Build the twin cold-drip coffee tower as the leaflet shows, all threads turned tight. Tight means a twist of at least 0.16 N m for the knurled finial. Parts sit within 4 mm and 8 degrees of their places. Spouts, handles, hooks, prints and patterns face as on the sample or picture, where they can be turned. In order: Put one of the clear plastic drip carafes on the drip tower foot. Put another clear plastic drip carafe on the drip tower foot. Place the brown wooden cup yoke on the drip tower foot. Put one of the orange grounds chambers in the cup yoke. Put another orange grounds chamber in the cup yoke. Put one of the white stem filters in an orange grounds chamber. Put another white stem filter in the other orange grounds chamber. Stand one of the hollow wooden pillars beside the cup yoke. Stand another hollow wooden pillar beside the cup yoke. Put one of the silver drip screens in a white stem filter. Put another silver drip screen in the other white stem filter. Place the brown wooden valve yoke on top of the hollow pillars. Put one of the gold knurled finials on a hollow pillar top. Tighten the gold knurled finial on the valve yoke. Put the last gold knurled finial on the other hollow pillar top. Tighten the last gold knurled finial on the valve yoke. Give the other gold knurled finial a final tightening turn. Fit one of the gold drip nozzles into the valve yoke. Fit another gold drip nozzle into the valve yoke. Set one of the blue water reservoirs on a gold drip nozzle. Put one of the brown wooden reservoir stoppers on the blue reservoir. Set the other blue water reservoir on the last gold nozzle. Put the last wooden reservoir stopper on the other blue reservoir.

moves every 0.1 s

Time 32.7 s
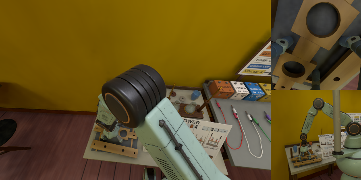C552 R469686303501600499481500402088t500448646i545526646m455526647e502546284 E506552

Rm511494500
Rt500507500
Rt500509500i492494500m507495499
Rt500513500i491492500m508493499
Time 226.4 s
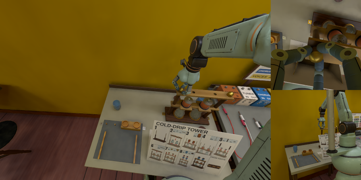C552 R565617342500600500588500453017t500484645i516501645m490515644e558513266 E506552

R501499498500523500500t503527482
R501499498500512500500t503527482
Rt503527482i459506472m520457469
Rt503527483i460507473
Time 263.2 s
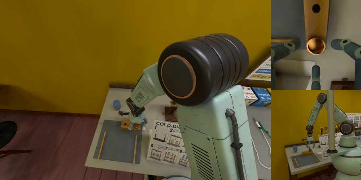C552 R505671317501600499559500580061t500462646i533519647m467519646e528531286 E506552

R500519500t500504500i495498500m504498500
R500516500t500504500i495498500m504498500
R500510500t500504500i495498500m504498500
R500505500t500504500i496497500m504498500
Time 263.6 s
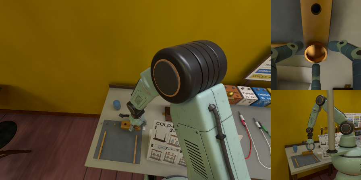C552 R505678317501600499559500580051t500466646i528517647m471517646e526536290 E506552

Rt500504500i496497500m504498500
Rt500504500i496497500m503498500
Rt500504500i499500500m503497500
Rt500504500i500500499m503498500
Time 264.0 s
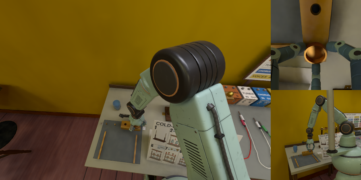C552 R505679317501600499559500580043t500471646i526515647m475515646e526536290 E506552

Rt500504500m504498500
Rt500499500i498499499m501500500
Rt500509497i486492495m512493495
Rt500519491i474485487m523486487
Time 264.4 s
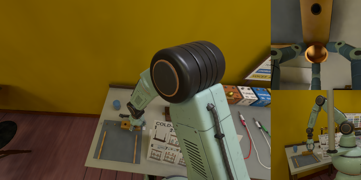C552 R505679317501600499559500580039t500473646i525514646m477514646e526536290 E506552

Rt500526487i468481480m531482480
R500499500i469482481
R500492500t500523488
R501484500
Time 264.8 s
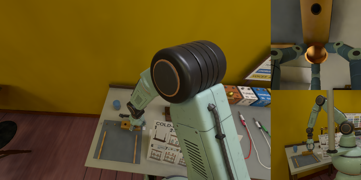C552 R505677317501600499559500580035t500475645i523513645m478512645e526535290 E506552

R501478499t500523489
R500476500
R502475501
R507474502
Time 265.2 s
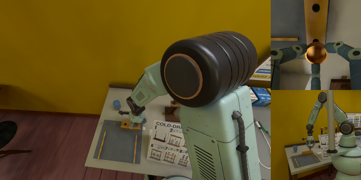C552 R506667317500600499559500580035t500475645i523513645m478513645e530528284 E506552

R515470505500499500500
R523467508
R530465509500498500500
R534463509500497500500
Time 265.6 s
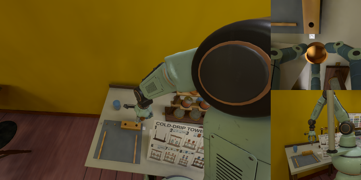C552 R513655320500600500558500581035t500475645i523513645m478513645e539519275 E506552

R536463509500496500500
R537464508500496499500
R538464507499496499500
R539466506499495499500
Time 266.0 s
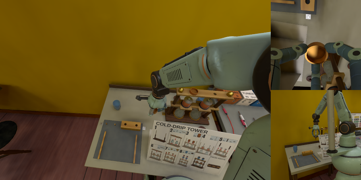C552 R531637323499600499553501585035t500475645i523513645m478513645e549513265 E506552

R541467504500495499500i469483481m530484482
R541468502500495499500
R542469502500495499500
R543471502500495499500
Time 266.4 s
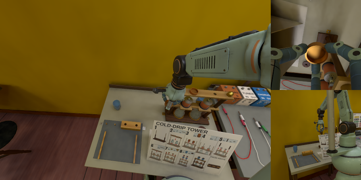C552 R549622325499600500546501589035t500475645i523513645m478513645e555509255 E506552

R544472501500495500500
R545473501500495499500
R546474503499495499500
R546477504499495499500
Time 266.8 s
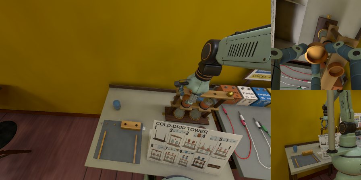C552 R569610325499600500538501592035t500475645i523513645m478513645e558507249 E506552

R547480506500494499500
R549482509500494499500
R550488513500495499500
R549493516500495499500
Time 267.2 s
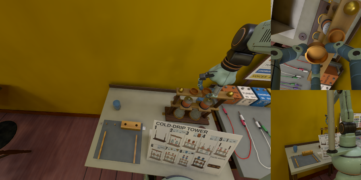C552 R590602329499600500530500595035t500475645i523513645m478513645e561508253 E506552

R547498517500495499500
R543500517500496499500
R532502514500498499500t500522489i468483480m531485481
R520502509500499499500
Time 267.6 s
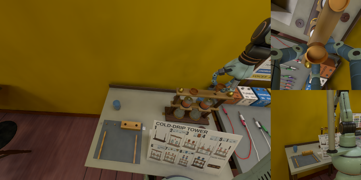C552 R608602336499600500525501597035t500475645i523513645m478513645e569513263 E506552

R510501505
hold
hold
hold
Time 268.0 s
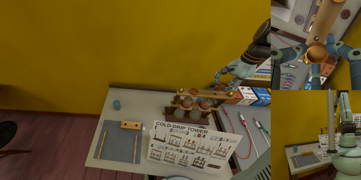C552 R611602337499600500524501597035t500475645i523513645m478513645e570514265 E506552

R499505499
R499511499
R499511500
R499510500
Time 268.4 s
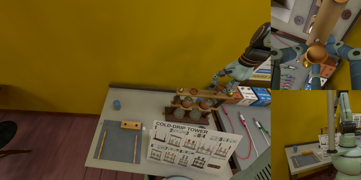C552 R610606337500600500524500597035t500475645i523513645m478513645e570514265 E506552

R500508500
R500507500
R500510500
R500514500
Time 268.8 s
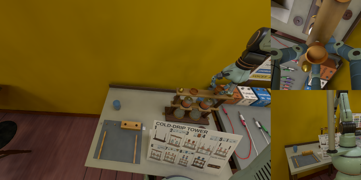C552 R610610337500600500524500597035t500475645i523513645m478513645e571515267 E506552

R500516500
R500515500
R500512500
R499508500
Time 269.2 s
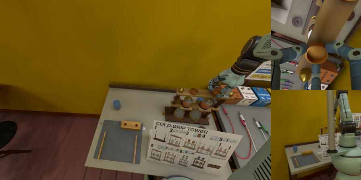C552 R610616337500600500525501597035t500475645i523513645m478513645e572516269 E506552

R500504500501499500500
R500501500
Rt500522490i467484480m530485482
hold
Rt500517493i474487486m524488488
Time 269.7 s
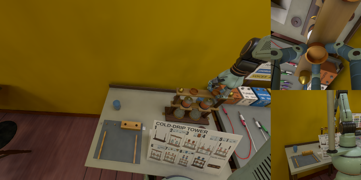C552 R610617337500600501524500597035t500476645i523514645m478513645e572516269 E506552

Rt500506498i491495497m509496497
Rt500499500i501500500m499500500
Rt500497500i503501500m498502500
Rt500495500i504502500m496502500
R500501500t500481500i515508500m484509500
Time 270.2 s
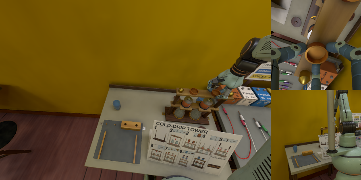C552 R610617337500600501524500597041t500472645i526515646m475515646e572516269 E506552

Rt500480501i520511500m479512500
Rt500485501i521512500m478512500
Ri516509499m483509499
Ri511506499m489506499
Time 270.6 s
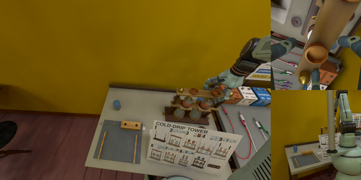C552 R610617337500600501524500597088t500453647i547527645m453527645e572516268 E506552

R500499500i499500501m494503500
R500491500i494496501m501500501
R502481502i492496501m508496501
R508477513i494497501m509495501
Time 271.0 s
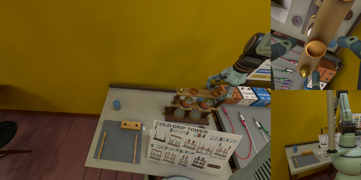C552 R611612338500600501524499597084t500453647i543525646m453527646e572515268 E506552

R515480525500499500500
R522491536499498501500m504498500
R525503542499497500500m502499500
R523518542500497500500
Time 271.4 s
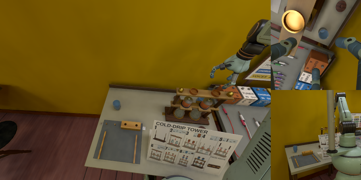C552 R620610354499600499520501598079t500453647i541524647m458524646e578524279 E506552

R517530536501497500500
R513541529501497499500
R510547521501497499500
R507550514501497500500
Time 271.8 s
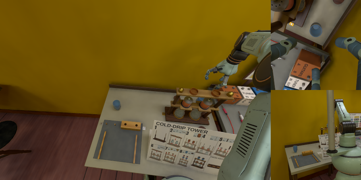C552 R626625364499600499517501599079t500453647i541524647m459524646e586538292 E506552

R506553509501497500500
R504554504
R503552500500498500500
R502549498
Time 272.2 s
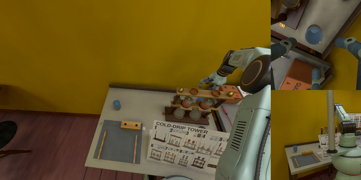C552 R628651366499600499513501599079t500453647i541524647m459524646e590549298 E506552

R502545497501498499500
R502536497
R501524498
R500511499500500500500
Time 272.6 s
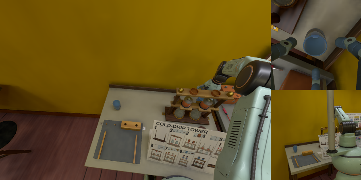C552 R628665365499600500511500599079t500453647i541524647m459524646e592556301 E506552

hold
hold
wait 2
R500507499t500505500i496497500m504497500
R501514499
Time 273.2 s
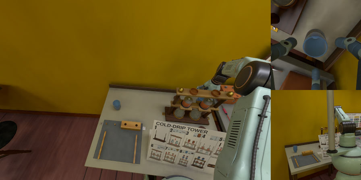C552 R628666365499600500511500599078t500454647i541524647m459524646e592557302 E506552

R501518500t500505500i496497500m504497500
R500518500t500505500i495497500m504498500
R499515500t500505500i495497500m504498500
R500511500t500505500i495497500m504498500
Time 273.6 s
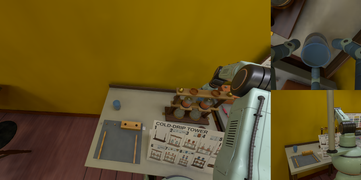C552 R628673365499600499511501599065t500460647i535520647m464521646e593561304 E506552

R500506500t500505500i495497500m504498500
Rt500505500i495497500m504498500
R500500500t500505500i495497500m504498500
Rt500505500i495497500m504498500
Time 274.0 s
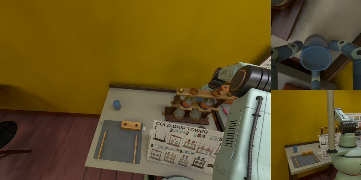C552 R628675365499600500511500599054t500466647i530517647m468518647e593562304 E506552

Rt500505500i495497500m504498500
Rt500501500i498499499m501500500
Rt500513496i483490493m516491495
Rt500525489i469482482m531482484
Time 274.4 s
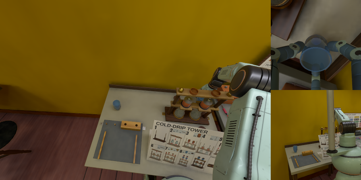C552 R628675365499600500511500599048t500469647i527516647m470517647e593562304 E506552

R500499500t500534482i460477472m540477474
R500491500t500532483i461478474
R500481500
R499471500
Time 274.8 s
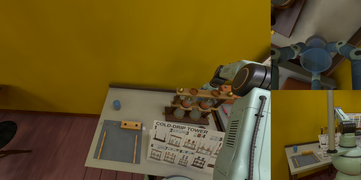C552 R628669365500600500511500599046t500471646i526516646m471518646e593559303 E506552

R498464500t500530485
R497456501
R496449500
R495447499
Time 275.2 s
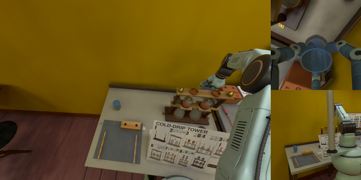C552 R627649365500600500511500599046t500471646i526516646m471518646e589549298 E506552

R494446499
R494447497
R493446494
R493447490
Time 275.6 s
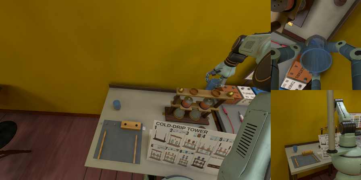C552 R624625363500600500511500599046t500471646i526516646m471518646e585538291 E506552

R493447488
R492448485
R491451482
R488453477
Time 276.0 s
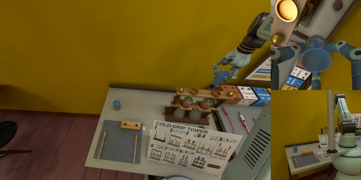C552 R620603356500600500511500599046t500471646i526516646m471518646e580527282 E506552

R485459472
R482473465
R480487461
R484497468
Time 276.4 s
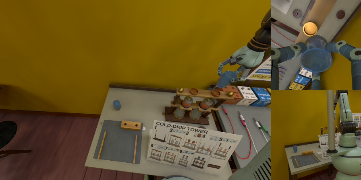C552 R612592341500600500511500599046t500471646i526516646m471518646e572516268 E506552

R489502478
R495503490
hold
R500500500
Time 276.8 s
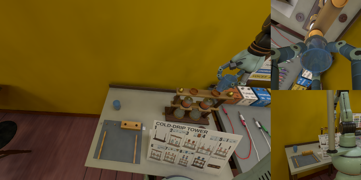C552 R610593337499600500511500599046t500471646i526516646m471518646e569513263 E506552

hold
R500501500
R499506499500500499500
R498511499500500498500
R499511499
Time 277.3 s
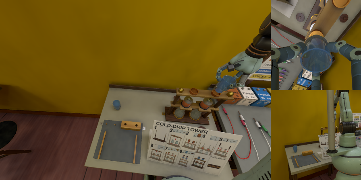C552 R610596337501600500511500599046t500471646i526516646m471518646e569513263 E506552

R500509499i461479475m539476474
R500507500
R500507500
R500507500
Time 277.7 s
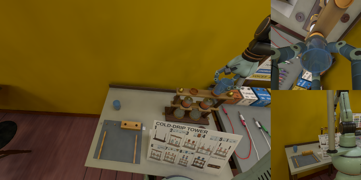C552 R610599336501600500511500599046t500471646i526516646m471517646e569513263 E506552

R500507500
R500509500
R500511500
R500513500
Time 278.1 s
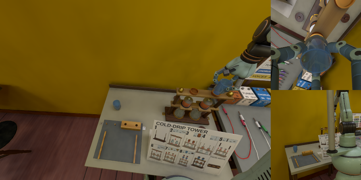C552 R610601337501600500511500599046t500471646i526516646m471517646e569513264 E506552

R500514500
R500514500
R500514500t500530485i462477475m539477476
R501514500
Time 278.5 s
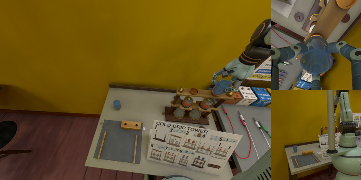C552 R610603337502600501511499599046t500472645i525517645m470518646e569513264 E506552

hold
R501511500
R501507500
R500504500
R500501500
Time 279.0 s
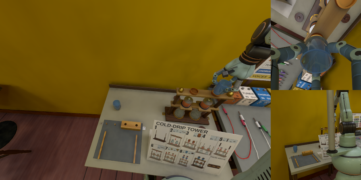C552 R610602337501600500511500599046t500472645i525516646m470518646e569513264 E506552

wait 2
Rt500523489i470482483m531482484
Rt500508497i489493496m512493496
Rt500499500i501500500m499500500
Rt500497500i502501500m498501500
Rt500495500i504502500m496502500
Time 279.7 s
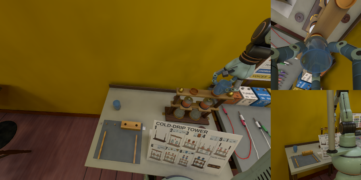C552 R610602337501600500511500599051t500469645i528517646m468519646e569513264 E506552

Rt500489500i509504500m493504500
Rt500490501i510505500m493504500
Ri506503500m497501500
Rm500500501
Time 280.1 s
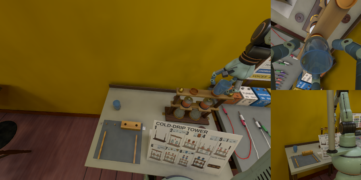C552 R610603336501600500511500599069t500459646i536521646m462522646e569513264 E506552

hold
R500498500
R500490500i500499501m501499500
R500481500
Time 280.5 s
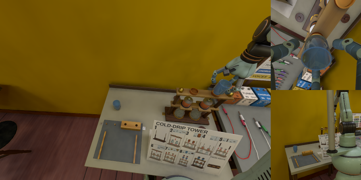C552 R610599336501600500511500599068t500458646i536521646m463521647e569513263 E506552

R500479500
R500481500
R500488500
hold
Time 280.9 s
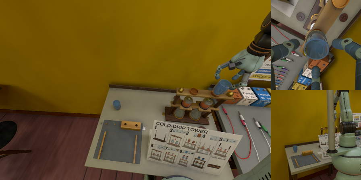C552 R610593337501600500511500599068t500458646i536521647m463521647e568512262 E506552

hold
hold
R493498505t500511501i489494500m511494500
R484497510
R475500518t500512500i489494500m511494500
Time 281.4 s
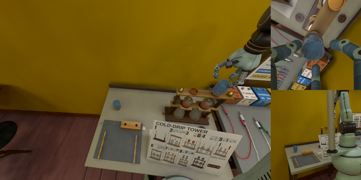C552 R606592339501600500511500599053t500466647i530517647m470517647e567512262 E506552

R470506525t500505498i493496498m506497498
R474518530500500501500t500515494i482489492m518490492
R482530531t500505499i494497498m506497498
R488538531t500511497i487493495m513492495
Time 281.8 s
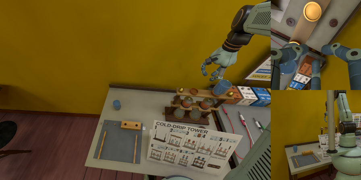C552 R596599351501600499511501599023t500478643i516509643m484510642e567517271 E506552

R492541529t500494503i508505504m493504504
R495542526
R496544523t500493503
R497546521501500501500
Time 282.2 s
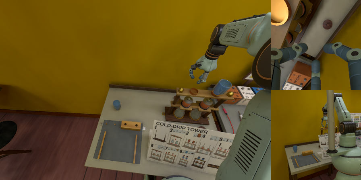C552 R593618363501600499511501599035t500473646i522513646m478513646e569526285 E506552

R498546519
R498547517
R497547515
R497548512
